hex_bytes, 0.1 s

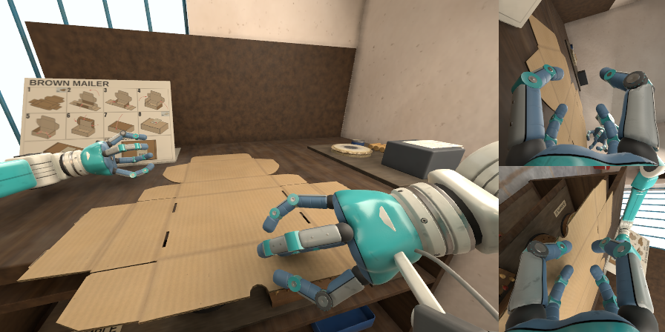R 33 165 162, -86 47 21, -15 -63 76, 39, tips 0 -27 123, 26 0 123, 0 26 123, -26 0 123. L -276 131 456, 89 -7 45, -29 -86 43, 66, tips 0 39 123, 39 0 123, 0 -40 123, -39 0 123. Base. Head -5 21. Camera 203, 0 35 94, 100 0 0

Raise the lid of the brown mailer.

7E87E4814800800800B0C80080080080080080080080080080080080080080080080080080079F800800800800800800800800800800800800800800800800800
